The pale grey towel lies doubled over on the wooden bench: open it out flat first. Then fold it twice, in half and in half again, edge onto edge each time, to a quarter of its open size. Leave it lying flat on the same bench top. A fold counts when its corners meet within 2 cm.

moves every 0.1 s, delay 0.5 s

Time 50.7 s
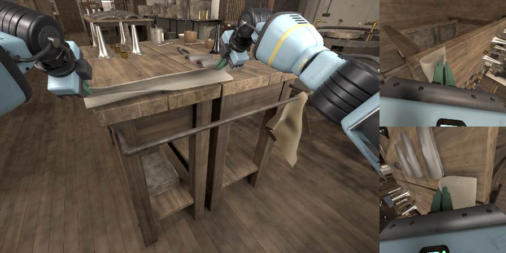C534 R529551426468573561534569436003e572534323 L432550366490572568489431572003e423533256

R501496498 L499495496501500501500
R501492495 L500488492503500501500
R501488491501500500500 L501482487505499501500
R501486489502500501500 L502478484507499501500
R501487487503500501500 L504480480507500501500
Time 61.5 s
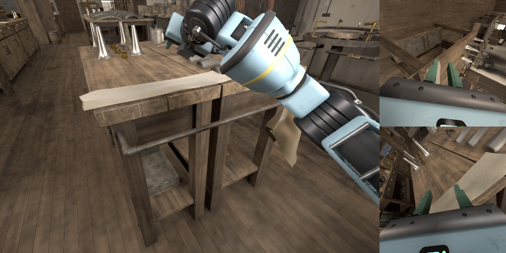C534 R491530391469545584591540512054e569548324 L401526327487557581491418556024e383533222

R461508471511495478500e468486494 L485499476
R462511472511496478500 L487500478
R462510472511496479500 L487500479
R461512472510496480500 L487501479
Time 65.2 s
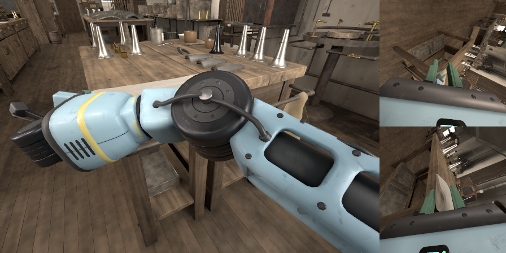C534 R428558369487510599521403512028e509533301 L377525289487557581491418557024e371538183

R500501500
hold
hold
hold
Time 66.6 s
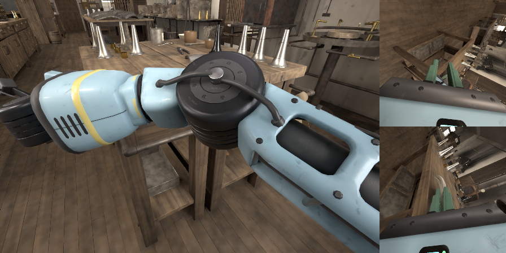C534 R428545369487512598526405515005e510527301 L377525289487557581491418557024e371538183

R521464512495500510500
R530470517495500511500
R536476520494500510500
R539483521494500509500
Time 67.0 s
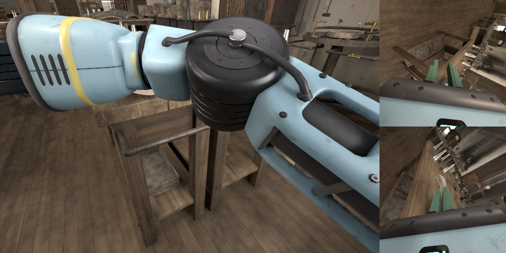C534 R429525370485516598536409521005e512519300 L377525289487557581491418557024e371538183

R541488523495500508500
R542493524496500508500
R543496524496500508500e541498515
R543500524495500508500e541501513
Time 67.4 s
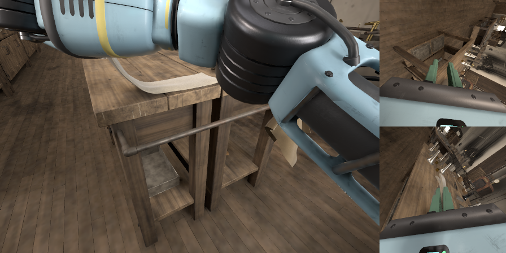C534 R439510375483521596549417527005e520511302 L377525289487557581491418557024e371538183

R543506524495500507500e541505512
R542511524495500507500
R540516523495500507500
R539520522496500508500
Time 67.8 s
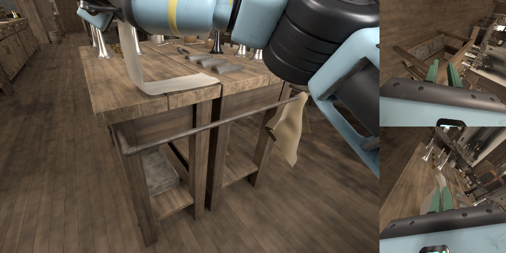C534 R457505385480525595559426532005e538508310 L377525289487557581491418557024e371538183

R536523520496500507500
R533524518496500506500
R524520514497500505500
R515513509498500503500
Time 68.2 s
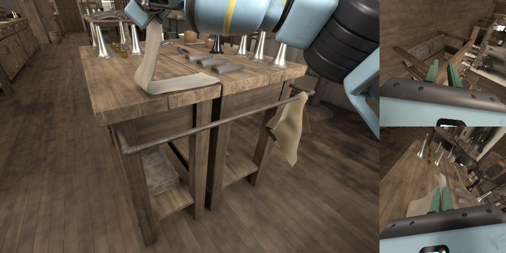C534 R476508395477529593567435537005e556510315 L378525288487557581491418557024e371538183

R507506504
hold
hold
hold
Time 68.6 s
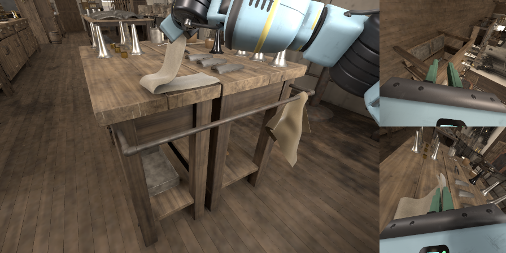C534 R491518403474532591573444540005e571517319 L377524288487557581491418557024e371538183

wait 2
R501502500498500504500
R503505502496500508500
R506510504493500514500e510507501
R508513504489500519500e513509501
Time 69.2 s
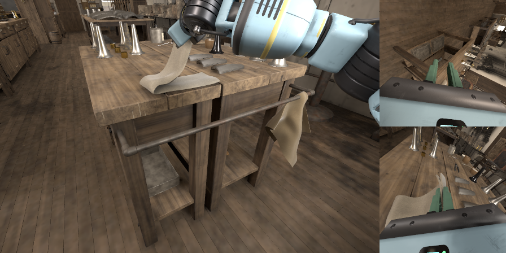C534 R494520405474532591573445541005e574520319 L378525289487557581491418557024e371538183

R510515505487499522500e516512501
R510516506487499523500
R512518506487500523500
R513519506487500523500
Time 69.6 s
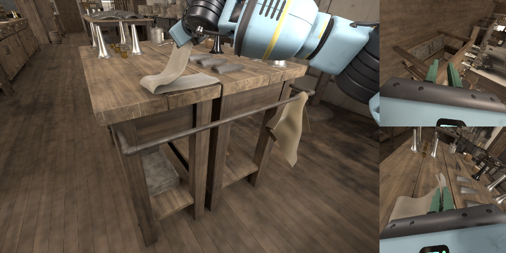C534 R495521405471533590578453542005e575521320 L378525289487557581491418557024e371538183

R514520507487500523500
R515521508487500523500
R514522508488500522500
R514522508488499521500
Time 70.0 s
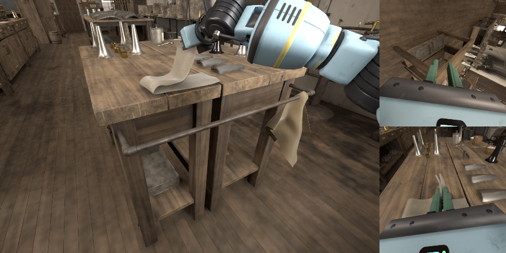C534 R499528408459538583587489548005e582526320 L377524288487557581491418557024e371538183

R513521507488499520500e514514496
R513520507489500519500 Le500498497
R511518506491500516500
R510515505493500514500
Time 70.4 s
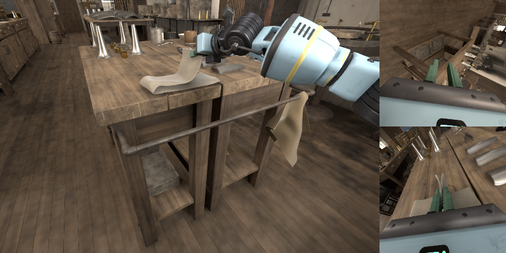C534 R506537411447536576584528546005e590534319 L378524288487557581491418557024e371538183

R507512504495500510500
R505507503496500506500
R502503501
hold
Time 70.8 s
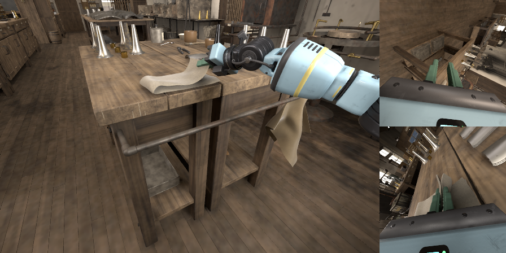C534 R511546414436531571572558539005e595541318 L377524288487557581491418557024e371538182

hold
hold
hold
R499500499
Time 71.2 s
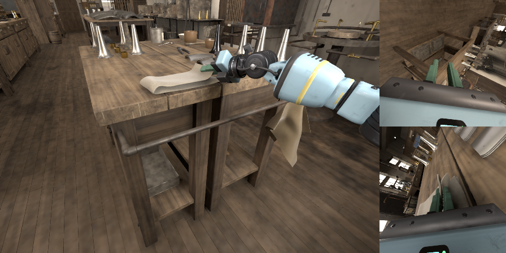C534 R514550415433528568563569534005e597545317 L378524288487557581491418557024e371538182

hold
R499500500
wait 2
R500500500500500501515
hold
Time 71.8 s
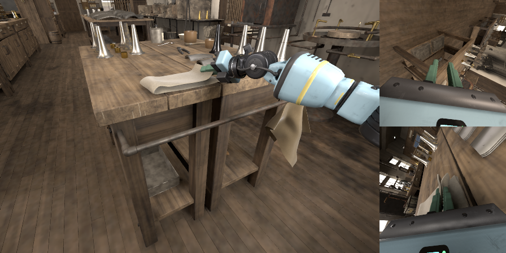C534 R514550415433528568564569535005e597545317 L378524288487557581491418557024e371538182

R501500500
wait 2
R501500500
R502500500
R505500502500500499500
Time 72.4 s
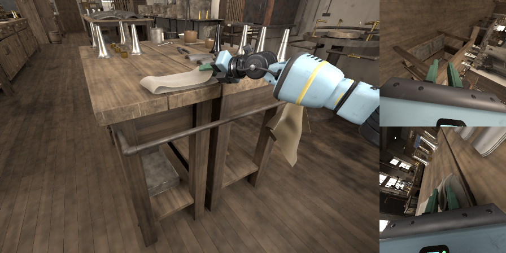C534 R514550415432527569563569535020e597546317 L377524288487557581491418557024e371538182

R509499503501500498500
R514498504502500497500
R518498505503500495510
R517495504505500491500
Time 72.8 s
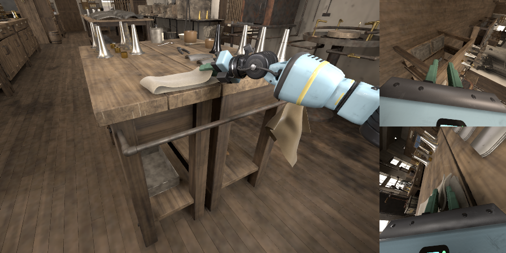C534 R514550415432527569563570535020e598546317 L377525288487557581491418557024e371538182

R514490502507500487500
R509487498509500482500
R506486496511500479510
R501485494510497478500
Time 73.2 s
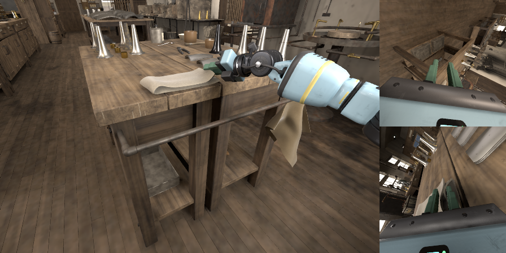C534 R519549417433528569565566536020e599546317 L377524288487557581491418557024e371538182

R497485493508494477500
R493486492505492477500
R491488491503491478500
R492491493501493483500e487483503
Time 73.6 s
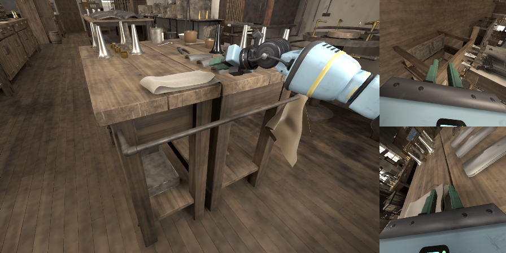C534 R524545417440534572578545543037e601543316 L377524288487557581491418557024e371538182

R494494495500495489500
R497496497500497494500
hold
hold
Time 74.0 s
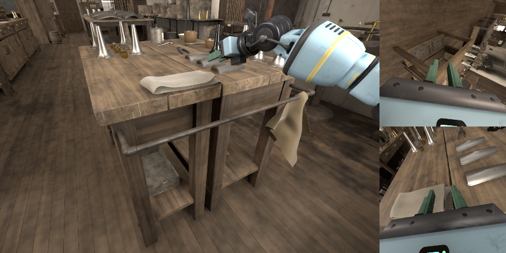C534 R523539413447546571583513554040e598537317 L378525289487557581491418557024e371538182

hold
hold
hold
R500501501
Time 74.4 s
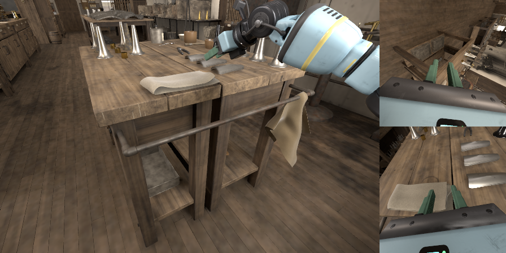C534 R520537411449554568580500560040e594532318 L377525289487557581491418557024e371538182

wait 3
R493500496500501500500
R485502492500502500500
R472503486500502500500
R462504482500503500500
R456505479500504500500
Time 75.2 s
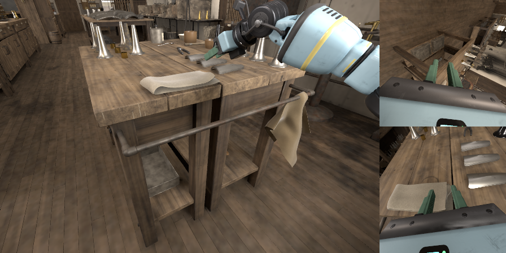C534 R520537412449554568580500560040e594532318 L377525289487557581491418557024e371538182

R455506478499504499500
R456508479499504499500e474493505
R459511481500504500500e474494504
R467516484
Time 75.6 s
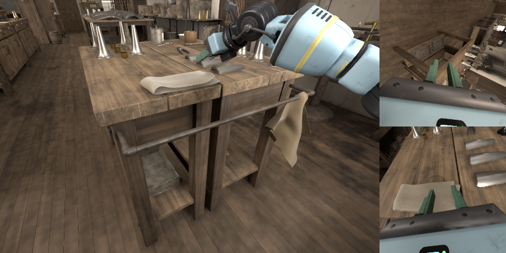C534 R511538407451554569582500558040e592532318 L377525289487557581491418557024e371538182

R476522489
R486523494
R492519496
R497513498
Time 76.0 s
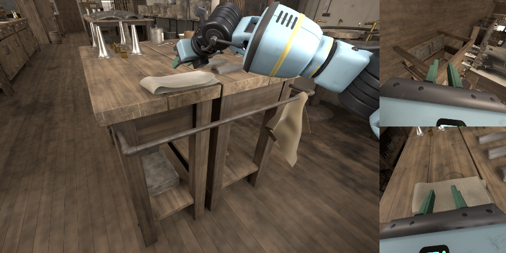C534 R492541398456555571585500552040e582529321 L377525289487557581491418557024e371538182

R499507500
R500504500
hold
hold
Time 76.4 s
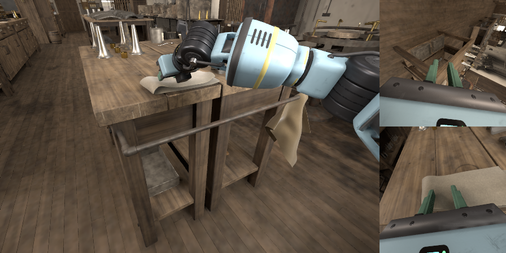C534 R483550394457555572586500551040e575531322 L377525289487557581491418557024e371538182

R500496500
R502489500
R508482503
R515478507499500499460
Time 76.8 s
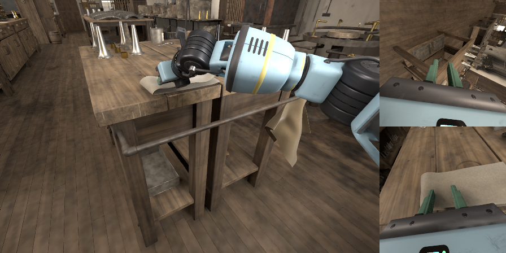C534 R482553394457554572586500551040e575533323 L377525289487557581491418557024e371538182

R525482514498500499500
R533489520498500499500e515494497
R540493525498500499500
R541493526498499499500
R542496526498499498500
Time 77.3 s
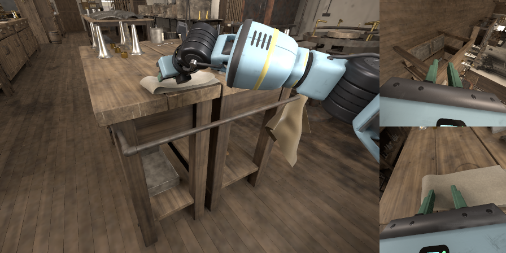C534 R484548394457555572586500551040e576532322 L377525289487557581491418557024e371538182

R541498527498500498500
R538501527498500498500
R535505526498500498500
R531511524497500498500
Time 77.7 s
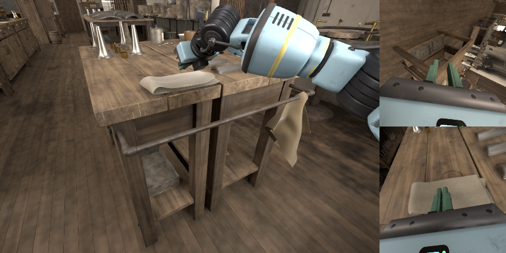C534 R497543402458557570586500552000e581529321 L377525289487557581491418557024e371538182

R526513523497501499500
R518511518498501499500
R511507511499500499500
R505503505
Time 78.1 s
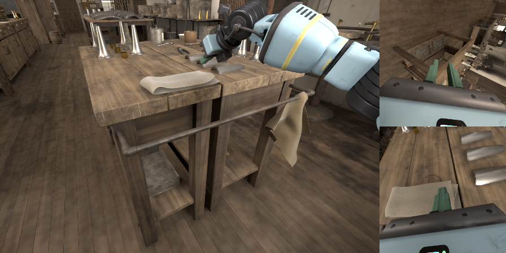C534 R515542414458561568585500553000e585531320 L377525289487557581491418557024e371538182

R502501502
R500500500
hold
R500501500
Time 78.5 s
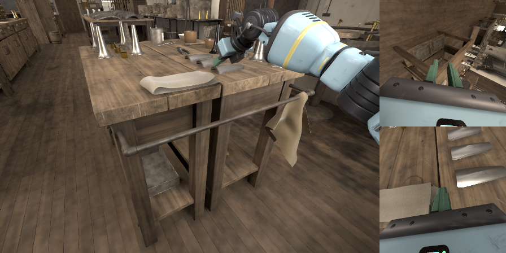C534 R526547423459564565585500553000e582532321 L377525289487557581491418557024e371538182

R498503502
R495506505
R491511509
R488515511
R487515509
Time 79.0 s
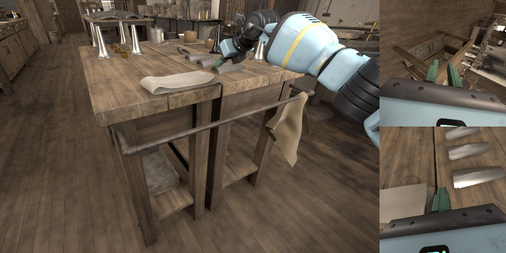C534 R528548424460565565585500553000e581533321 L377525289487557581491418557024e371538182

R488512506
R489507502
R490503499
R491501497
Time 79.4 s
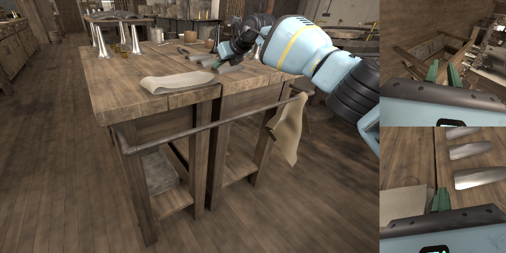C534 R526550426460565565585500553000e577534322 L377525289487557581491418557024e371538182

R492501496
R494500496
R497500498
R498500499
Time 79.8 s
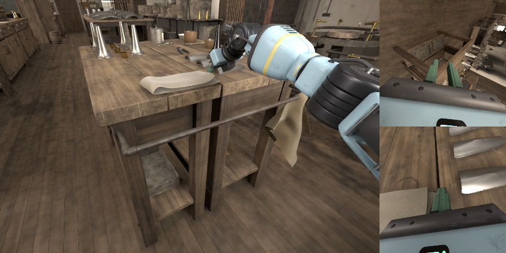C534 R520556429460565565585500553000e570535323 L377525289487557581491418557024e371538182

hold
hold
hold
R503500501
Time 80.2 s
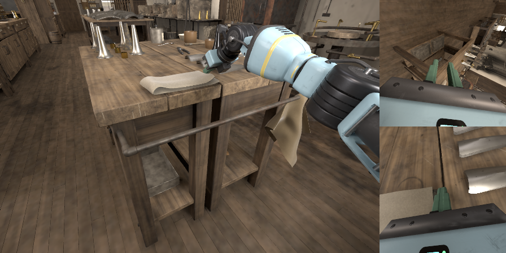C534 R517556428460565565585500553000e570536323 L377525289487557581491418557024e371538182

R507498502
R513494501
R518488498
R521482493
R521479490
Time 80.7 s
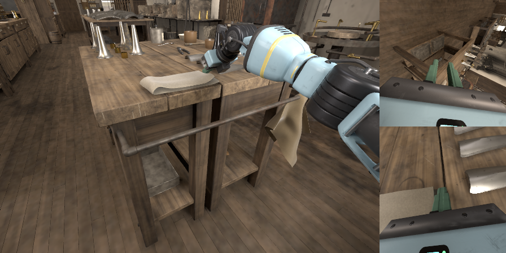C534 R517556428460565565585500553000e570536323 L377525289487557581491418557024e371538182

R517482490
R511488493
R505495497
R501499499
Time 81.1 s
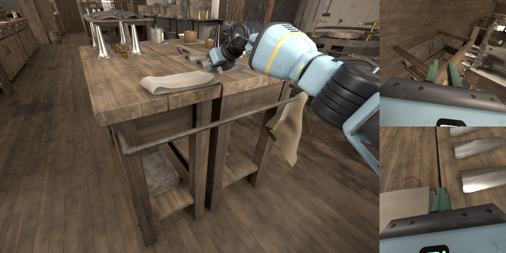C534 R522554428460565565585500553000e574535323 L377525289487557581491418557024e371538182

hold
hold
R498503502500499500500
R494506505501498500500
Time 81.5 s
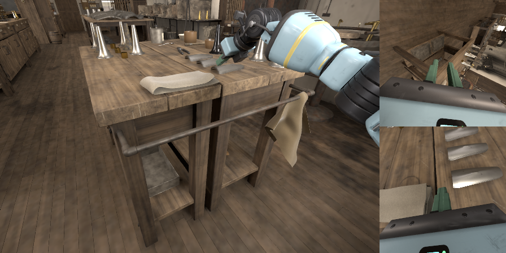C534 R529546424460564565585500553000e582532321 L377525289487557581491418557024e371538182

R489512509502495501500
R485515512502493502500
R484517513503493502500
R483516512503493502500
R485514509502494501500
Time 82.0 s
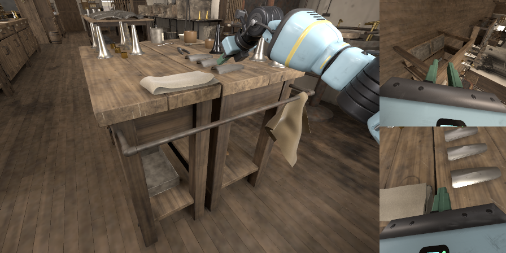C534 R529546424459564565585500553000e582532321 L377525289487557581491418557024e371538182

R486509505502496501500
R489505500
R491502497
R492501496
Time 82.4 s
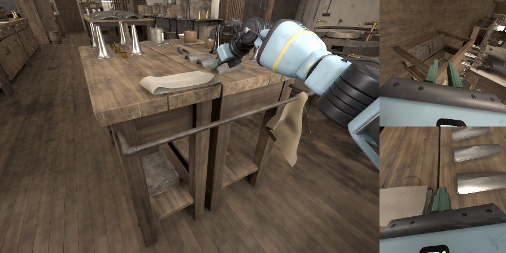C534 R523552428452561563580500560000e574536323 L377525289487557581491418557024e371538182

R492501496
R494501497
R496500498
R498500499
